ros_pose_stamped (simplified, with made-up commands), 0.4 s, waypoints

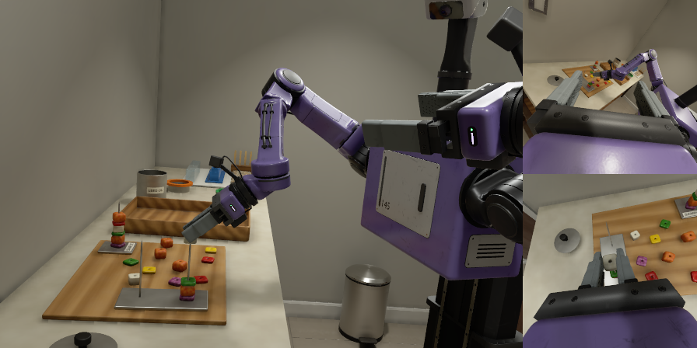R 558 -109 170, 75 -15 -65, -19 -98 0, 25. L 401 359 459, 34 -94 -9, -88 -35 33, 94. Base. Camera 711 815 481, -30 -94 -19, -95 29 8
right_pose: {position: {x: 0.5581, y: -0.1086, z: 0.1703}, orientation: {x: 0.904, y: -0.087, z: 0.417, w: 0.041}}
right_gripper: {position: 0.0253}
left_pose: {position: {x: 0.4006, y: 0.3592, z: 0.4591}, orientation: {x: 0.667, y: -0.317, z: 0.478, w: 0.476}}
left_gripper: {position: 0.0940}
base: {forward: 0.0000, left: 0.0000, turn_left: 0.000}

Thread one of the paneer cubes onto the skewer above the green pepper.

right_pose: {position: {x: 0.5581, y: -0.1086, z: 0.1303}, orientation: {x: 0.906, y: -0.085, z: 0.412, w: 0.040}}
right_gripper: {position: 0.0217}
left_pose: {position: {x: 0.4003, y: 0.3591, z: 0.4592}, orientation: {x: 0.667, y: -0.317, z: 0.478, w: 0.476}}
